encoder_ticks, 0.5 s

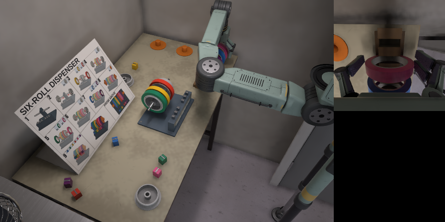R joints -27 91 81 94 87 89 5, 747 -220 57, 5 -16 -99, -95 -31 0, 117. Torso joints 610. Base. Camera 180 765 864, 45 -49 -74, -74 -67 -1
1741,3086,2968,3114,3042,3065,2102,117,610,0,0,2048

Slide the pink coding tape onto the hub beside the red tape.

1739,3085,2969,3116,3043,3064,2101,77,610,0,0,2048
